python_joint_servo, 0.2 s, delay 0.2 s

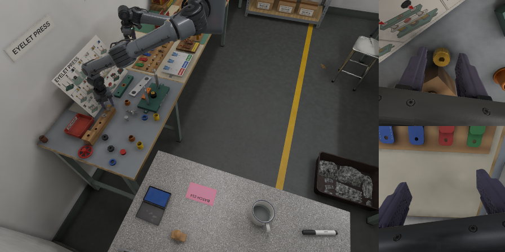R joints 18 -7 -7 92 -12 -111 21, 516 -138 935, 0 0 -100, 0 100 0, 94. L joints 76 30 -117 54 -56 9 -118, 569 331 825, 0 0 -100, -85 -52 0, 42. Torso joints 510. Base. Camera -76 1171 1919, 10 -55 -83, -99 -12 -4
right.servo_j([0.320, -0.124, -0.122, 1.602, -0.217, -1.943, 0.358])
right.gripper.move(0.094)
left.servo_j([1.329, 0.522, -2.036, 0.950, -0.971, 0.148, -2.066])
left.gripper.move(0.042)
torso.move(0.510)
base.move(0.000, 0.000, 0.000)

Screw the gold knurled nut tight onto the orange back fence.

left.servo_j([1.317, 0.511, -2.039, 0.927, -0.961, 0.154, -2.072])
left.gripper.move(0.015)
